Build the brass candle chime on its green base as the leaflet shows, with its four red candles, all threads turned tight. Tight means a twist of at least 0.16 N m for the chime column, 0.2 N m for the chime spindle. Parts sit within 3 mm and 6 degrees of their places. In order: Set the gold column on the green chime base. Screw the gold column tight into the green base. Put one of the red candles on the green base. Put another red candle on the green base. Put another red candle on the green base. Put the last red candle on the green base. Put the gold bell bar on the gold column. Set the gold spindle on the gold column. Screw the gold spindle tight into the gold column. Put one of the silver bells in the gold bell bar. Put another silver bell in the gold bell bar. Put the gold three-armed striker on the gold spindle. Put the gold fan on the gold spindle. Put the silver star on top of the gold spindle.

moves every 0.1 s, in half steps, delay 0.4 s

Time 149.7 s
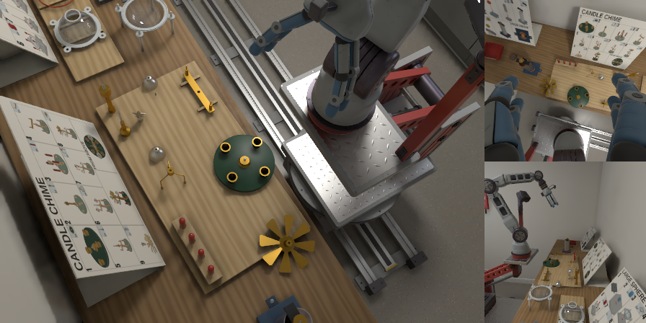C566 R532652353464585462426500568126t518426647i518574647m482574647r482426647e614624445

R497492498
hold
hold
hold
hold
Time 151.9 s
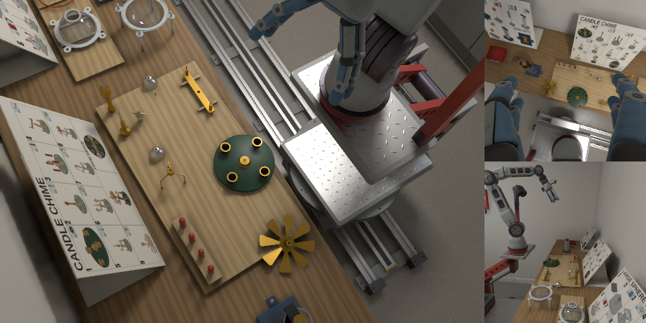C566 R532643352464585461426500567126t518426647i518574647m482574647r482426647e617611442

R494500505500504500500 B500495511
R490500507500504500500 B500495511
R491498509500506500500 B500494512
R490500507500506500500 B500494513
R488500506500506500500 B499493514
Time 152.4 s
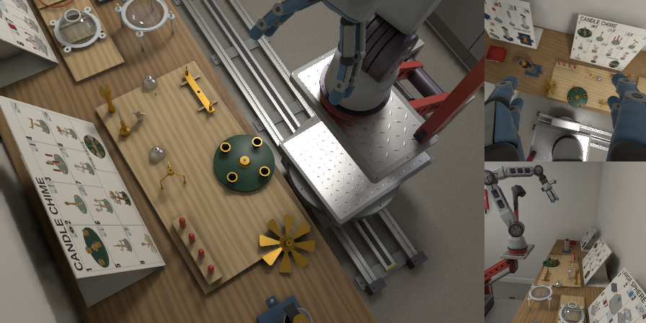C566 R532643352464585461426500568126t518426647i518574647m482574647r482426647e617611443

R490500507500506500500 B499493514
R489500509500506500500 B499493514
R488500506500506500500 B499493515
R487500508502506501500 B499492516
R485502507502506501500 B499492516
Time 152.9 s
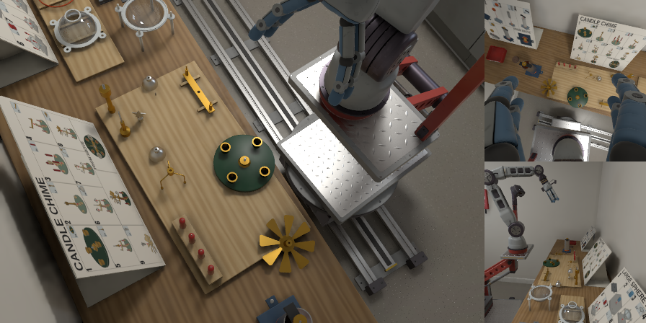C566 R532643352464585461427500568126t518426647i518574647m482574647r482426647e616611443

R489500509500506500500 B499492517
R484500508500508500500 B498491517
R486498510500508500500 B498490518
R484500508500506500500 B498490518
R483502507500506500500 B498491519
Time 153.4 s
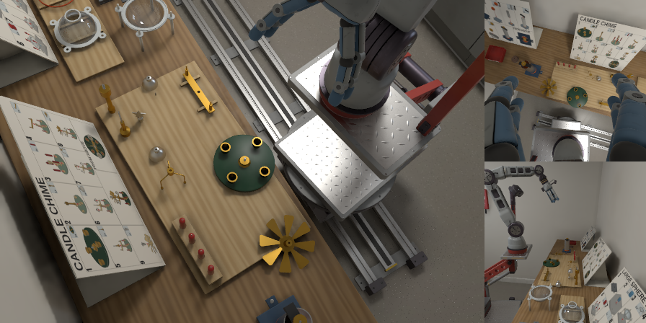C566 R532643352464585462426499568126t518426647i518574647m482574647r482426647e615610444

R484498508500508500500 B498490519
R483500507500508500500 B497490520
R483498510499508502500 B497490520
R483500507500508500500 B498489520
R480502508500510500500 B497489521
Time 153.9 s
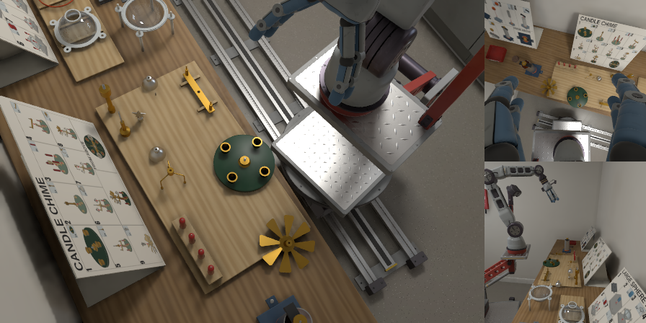C566 R532643352465585461426500567126t518426647i518574647m482574647r482426647e614610445

R481500506500510500500 B496489522
R481500506500508500500 B496489522
R478500507500508500500 B496488522
R480498508500508500500 B496488522
R477502505500510500500 B495488522
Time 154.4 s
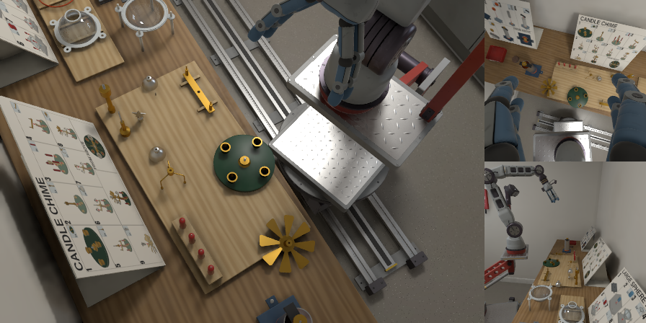C566 R531643352464585461427500568126t518426647i518574647m482574647r482426647e612609447

R478500507500510500500 B495488523
R478500507502510501500 B495487524
R477500505502510501500 B494488524
R475500507499510502500 B494488523
R475500504499508502500 B494487524
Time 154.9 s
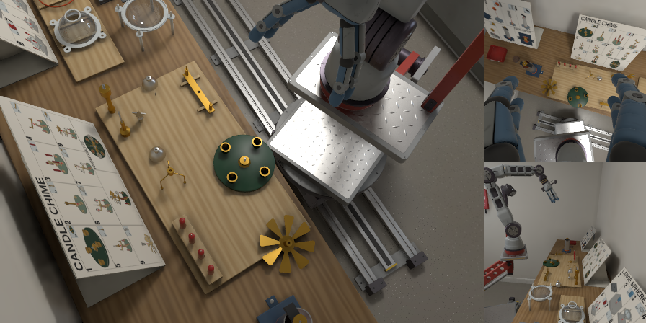C566 R532643352465585461426500568126t518426647i518574647m482574647r482426647e610608448

R473500503500508500500 B493487524
R477498505500510500500 B493487525
R473502503500510500500 B493487525
R472500505500510500500 B493488525
R470500504500510500500 B492488525
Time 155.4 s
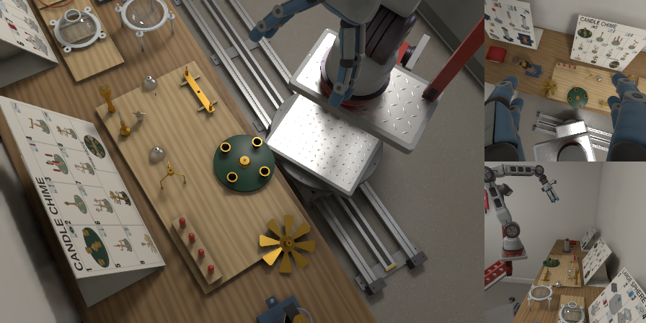C566 R532644352464585461426500568126t518426647i518574647m482574647r482426647e608607451

R472500502500510500500 B492487525
R472500505500510500500 B492487525
R469502502500510500500 B491488525
R470498504499512502500 B491488525
R467500501502512501500 B491487525
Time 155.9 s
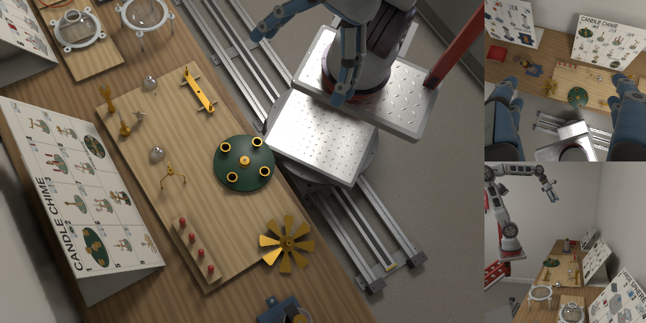C566 R532643352465585461426500567126t518426647i518574647m482574647r482426647e606606452

R470500501502510501500 B491488526
R468502500500510500500 B490488526
R468500500500510500500 B490488526
R464500502500510500500 B490489525
R467500501500510500500 B490489525
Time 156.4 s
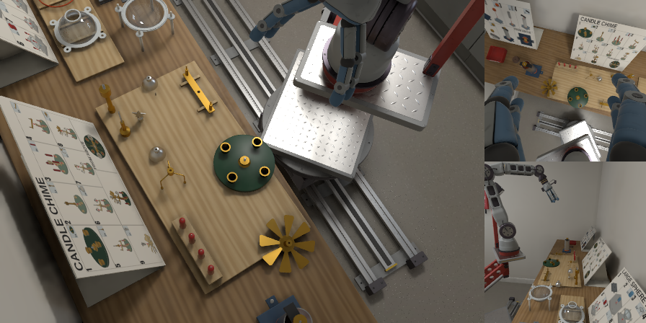C566 R532643352464585462427500568126t518426647i518574647m482574647r482426647e604605454

R467500501500510500500 B490489526
R466500500500510500500 B489489526
R466500500499510502500 B489490525
R462502498499510502500 B489490525
R467500498500510500500 B489490525
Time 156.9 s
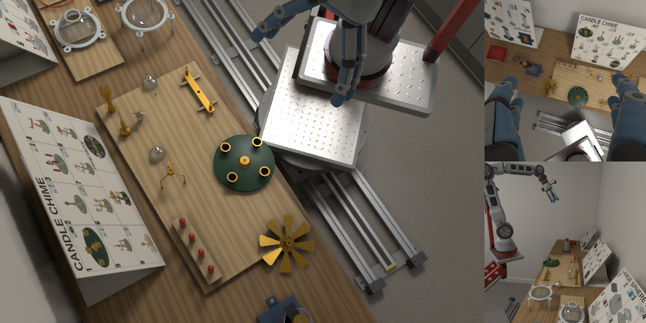C566 R532643352465585462426500568126t518426647i518574647m482574647r482426647e602603455

R464500499500510500500 B488490525
R464498499500510500500 B488490525
R462500498500510500500 B489491525
R462502498500510500500 B489492524
R464500499499510502500 B489492524
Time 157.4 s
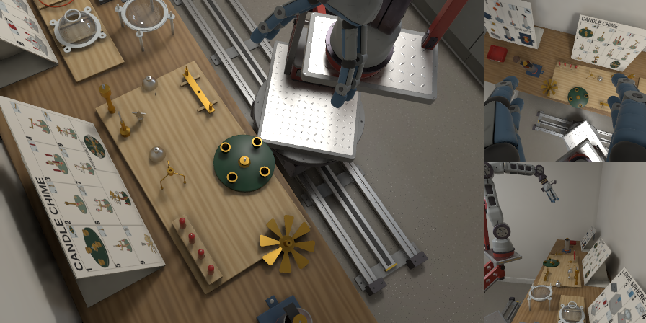C566 R532643352465585461426500567126t518426647i518574647m482574647r482426647e600602457

R462500498500510503500 B489492524
R462500498502510501500 B489492524
R464500499500510500500 B488492524
R462500498500508500500 B488493523
R462500498500508500500 B489493523
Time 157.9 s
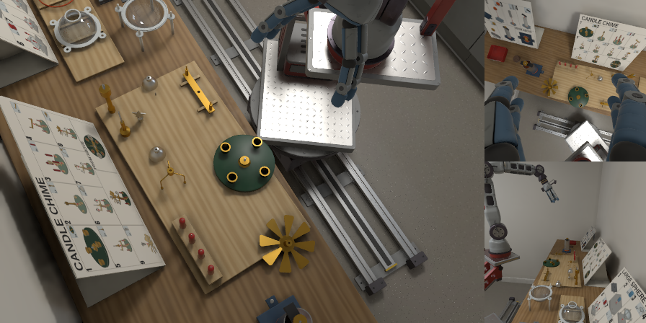C566 R532643352465585461426500567126t518426647i518574647m482574647r482426647e598601458

R463502496500510500500 B489494522
R464500499500510500500 B489494522
R464500499499508502500 B490494522
R461502497499508502500 B489495522
R465498497500508500500 B489495521
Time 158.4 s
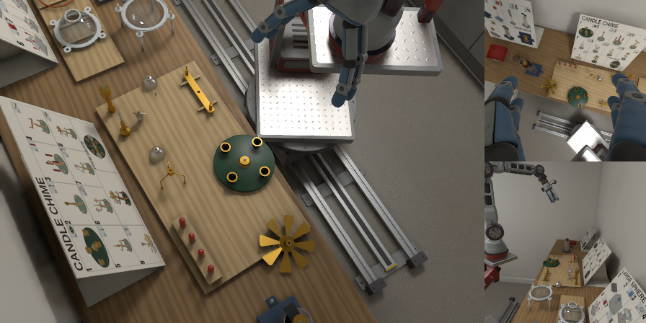C566 R532643351465585461426500567126t518426647i518574647m482574647r482426647e596601459

R462500498500508500500 B490494521
R465500497500508500500 B490495520
R465500497500508500500 B490496520
R463500496500508500500 B490496519
R465500497499508502500 B491497519
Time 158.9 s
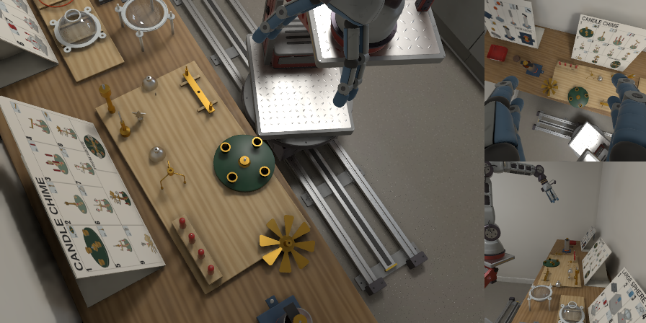C566 R533643352465585461426500567126t518426647i518574647m482574647r482426647e595601460

R467500498500508500500 B491497519
R468500497500508500500 B491496518
R465500497500508500500 B491497518
R467502498502506501500 B492498517
R470500498500506503500 B492497517
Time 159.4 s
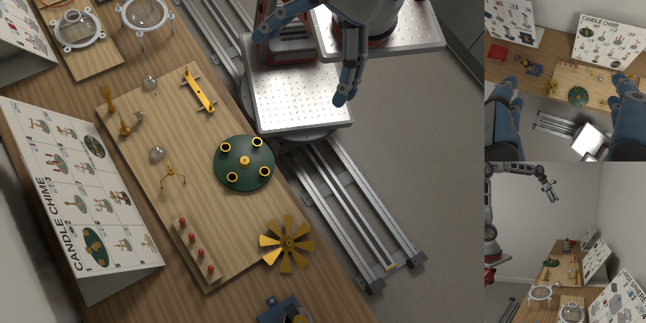C566 R533643352465585461426500567126t518426647i518574647m482574647r482426647e594601460

R468500497500506500500 B492497516
R471500499500506500500 B492498515
R472502498500506500500 B493498515
R474498499499506502500 B494498515
R472500498500506500500 B494499514
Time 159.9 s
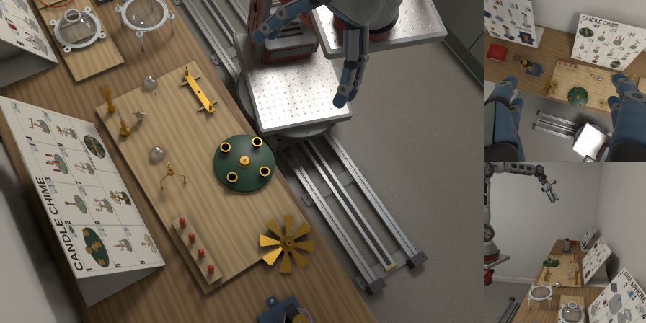C566 R533643351464585461426499567126t518426647i518574647m482574647r482426647e594602460

R474500499500506500500 B494499513
R474500499500506500500 B494498512
R477500498 B494498512
R477502498500504500500 B494499512
R480500498500504500500 B495499511
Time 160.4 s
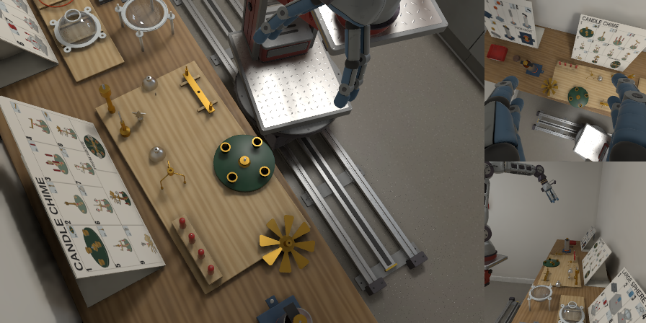C566 R534643351465585461426500567126t518426647i518574647m482574647r482426647e593602461

R480500498500504500500 B495499510
R480500498500504500500 B496500509
R483498500499504502500 B496499509
R482502497500504500500 B496499508
R484500498500504500500 B496500508
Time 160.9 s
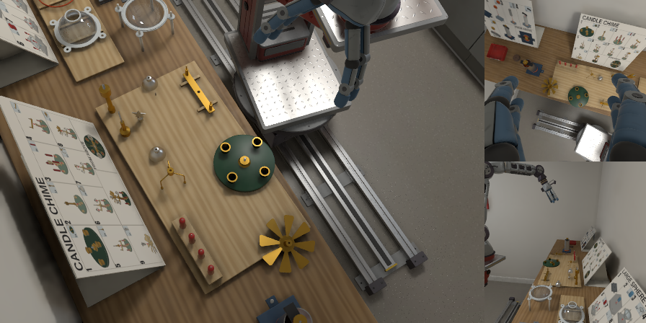C566 R533643352465585461426500567126t518426647i518574647m482574647r482426647e592603461

R487500498 B497499507
R486502500500502500500 B498499506
R487500501500502500500 B498500505
R493498500 B498500505
R491500499500502500500 B498500505
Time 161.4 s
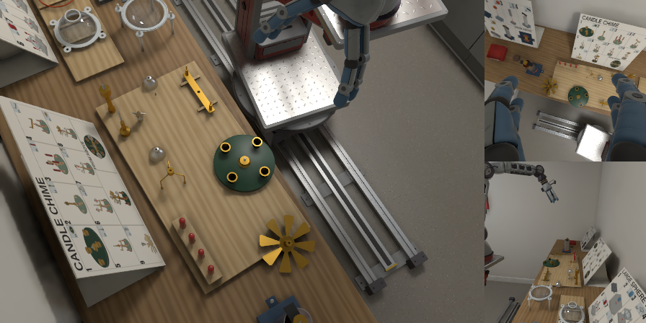C566 R533643352465585461426500567126t518426647i518574647m482574647r482426647e592603461

R493500500 B498500504
R493500500500502500500 B498500503
hold
R498500499 B499499501
hold
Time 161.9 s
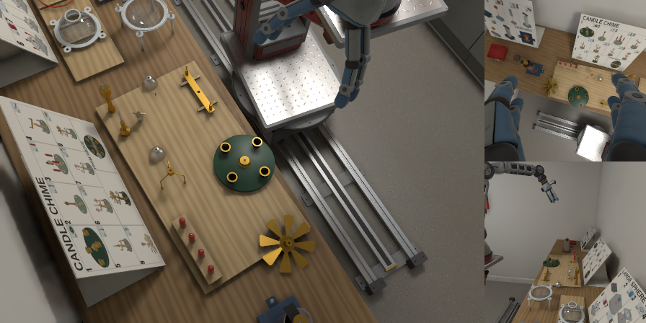C566 R534643351465585461426500567126t518426647i518574647m482574647r482426647e592604461

hold
R500500500
hold
hold
R476522513502488497500t500501500i500499500m500499500r500501500
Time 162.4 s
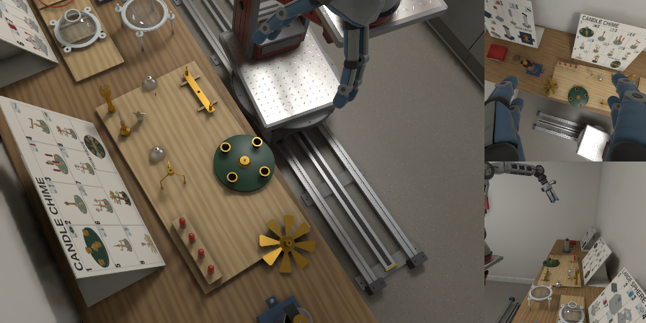C566 R533643352465585461426500567126t518426647i518574647m482574647r482426647e592604461

R453544525505474496500t500505500i500495500m500495500r500505500
R429564538508462496500t500508500i500492500m500492500r500508500
R417578544511454495500t500510500i500490500m500490500r500510500
R406586549512452494500t500510500i500490500m500490500r500510500
R409586548513450495500t500508500i500490500m500490500r500511500
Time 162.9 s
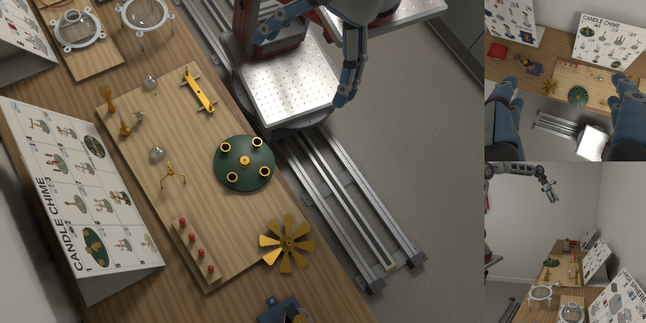C566 R532645352467586461423500564126t518426647i518573647m482573647r482426647e591604461

R409586548514450498500t500506500i500489500m500489500r500511500
R409588548513450499500t500505500i500489500m500489500r500511500
R412588548513448499500t500506500i500489500m500489500r500511500
R412586545514448500500t500507500i500489500m500489500r500511500
R410586547515450503500t500508500i500489500m500489500r500511500
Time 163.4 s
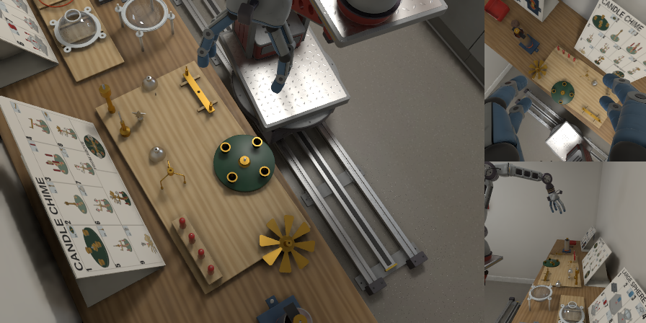C566 R510666364488591460404500528103t518440647i518559647m482559647r482441647e579606459

R412588548515450503500t500508500i500489500m500489500r500511500
R413588546514450505500t500508500i500489500m500489500r500512500
R413588546513450506500t500509500i500488500m500488500r500512500
R413586546511450508500t500508500i500495500m500495500r500505500
R413588546511450508500t500509500i500495500m500495500r500505500
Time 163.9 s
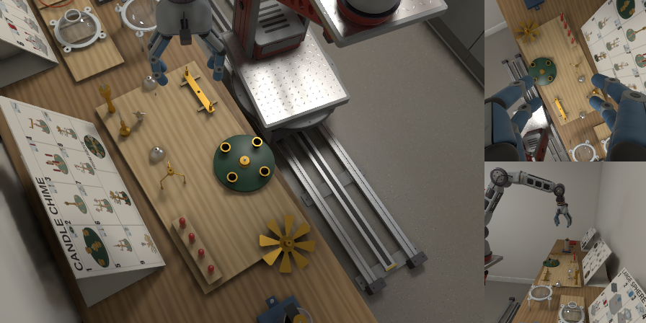C566 R486690377506595471402500480077t518450647i518543647m482543647r482457647e557617451

R413588546510450510500t500510500i500496500m500496500r500504500
R413588546511450513500i500498499m500498499r500502499
R415586547511450513500t500509498i500484496m500484496r500515496
R416586546508450513500t500502500i500499500m500499500r500501500
R421580542506454512500t500502500i500498500m500498500r500502500
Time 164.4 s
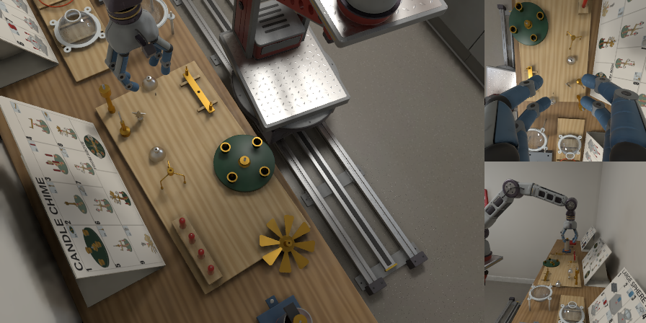C566 R462713390511598486422500437052t518463647i518531647m482531647r482470647e535634445

R429570538505458511500i500506502m500506502r500494502
R448554529503468510500
R464536519501480508500
R481516509501490506500i500501500m500501500
R495506504
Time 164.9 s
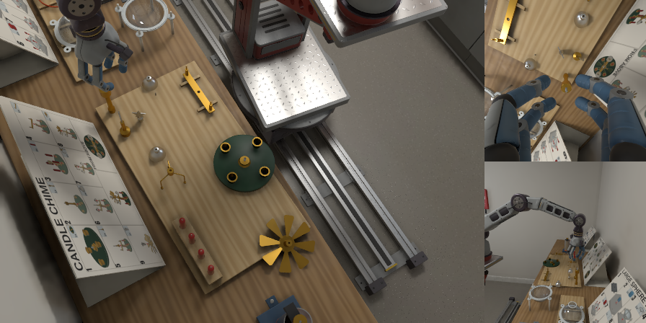C566 R439737402505600498459500409035t518472647i518524646m482524646r482477646e518654444

hold
hold
R500522493
R499544487
R501552488
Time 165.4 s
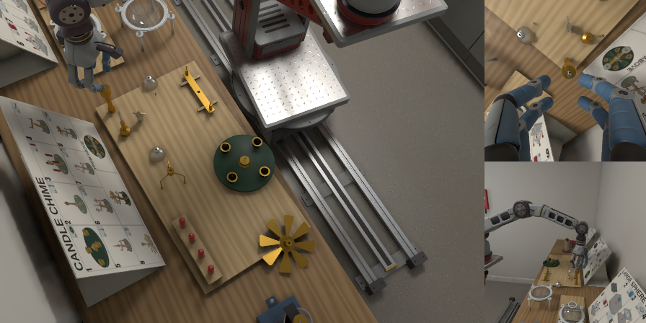C566 R430745407500600500475500403038t518473647i518527647m482527647r482473647e514661445

R500542497
R500524500
hold
R500500500
Rt500502500i500498500m500498500r500503500
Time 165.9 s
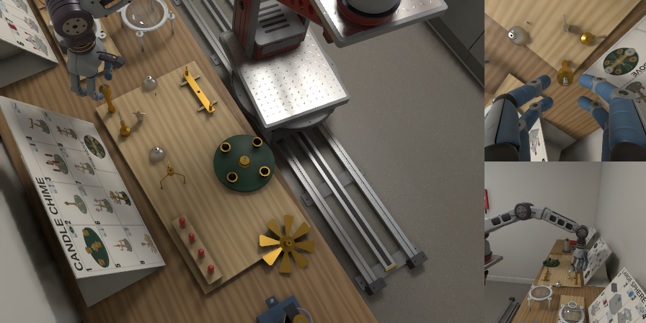C566 R430752405500600500475500403038t518473647i518527647m482527647r482473647e513665443

Rt500505500i500494500m500494500r500506500
Rt500505500
Rt500505500i500494500m500494500r500506500
Rt500505500i500494500m500494500r500506500
Rt500505500i500494500m500494500r500506500
Rt500505500i500497500m500494500r500506500
